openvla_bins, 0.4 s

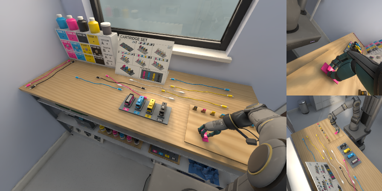R 300 190 541, 0 70 72, -98 -16 15, 11, tips 13 28 104, 21 51 105, 6 52 105. Base. Camera 553, 0 -70 -72

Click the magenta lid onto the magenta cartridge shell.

104 88 107 128 129 129 0 128 128 128 128 128 128 127 127 128 128 128 128
